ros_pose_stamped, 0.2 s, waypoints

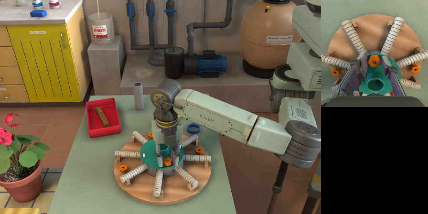R 651 218 87, 0 0 -100, 96 28 0, 34. Base. Camera 626 929 775, 5 -83 -56, -100 -4 -2
pose: {position: {x: 0.6514, y: 0.2177, z: 0.0869}, orientation: {x: -0.599, y: -0.801, z: 0.000, w: 0.000}}
gripper: {position: 0.0341}
base: {forward: 0.0000, left: 0.0000, turn_left: 0.000}

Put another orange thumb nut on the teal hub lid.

pose: {position: {x: 0.6517, y: 0.2168, z: 0.1059}, orientation: {x: -0.595, y: -0.803, z: 0.000, w: 0.000}}
gripper: {position: 0.0400}
